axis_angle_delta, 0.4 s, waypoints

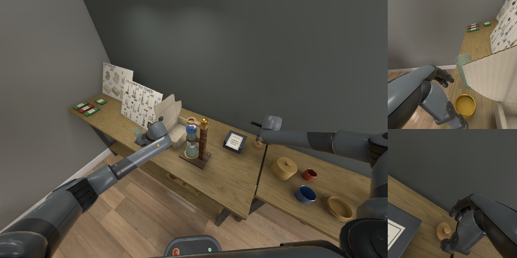R 634 -446 884, -1 1 -100, 77 -64 -2, 53, tips 17 12 123, 27 81 124, 6 81 125, -13 40 66. L 636 234 878, 30 -3 -95, -5 -100 1, 86, tips 17 5 124, 28 -98 125, 6 -98 125, -13 -41 67. Base. Head -4 46. Camera 131 -6 1495, 69 -4 -72, -6 -100 0

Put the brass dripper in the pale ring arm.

right position: 1.3 -1.8 -2.4; rotation: -0.07 -0.92 0.38 0.5; gripper: 5.3; thumb: 0.0 0.0 0.0; index: 0.0 -0.1 0.0; middle: 0.0 0.0 -0.1; ring: 0.0 0.1 0.0
left position: 0.3 -0.4 -0.8; rotation: -0.09 -0.56 0.82 0.5; gripper: 8.6; thumb: 0.0 0.0 0.0; index: 0.0 0.0 0.0; middle: 0.0 0.0 0.0; ring: 0.0 0.0 -0.1
base: 0.0 0.0 0.0
